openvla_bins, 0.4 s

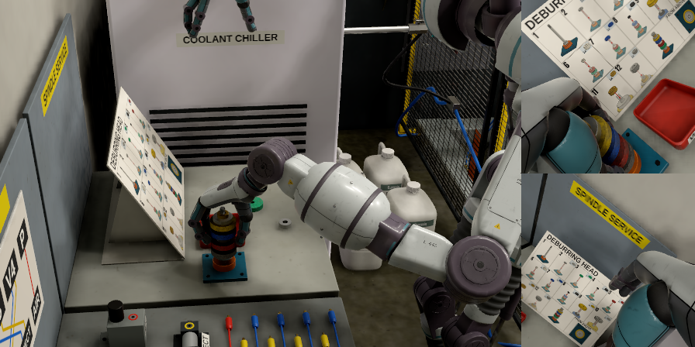R -92 -350 1735, 0 86 51, -97 12 -21, 119, tips 21 -14 152, 30 130 154, 6 130 155. L -82 138 1620, 0 86 51, 97 14 -22, 50, tips 22 -22 153, 30 -93 155, 5 -93 154. Camera 1033, 0 -86 -51

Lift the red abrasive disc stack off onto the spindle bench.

128 128 128 128 128 128 255 128 128 128 128 128 128 128 128 128 128 92 107 128 128 128 76 128 128 128 128 128 128 128 128 128
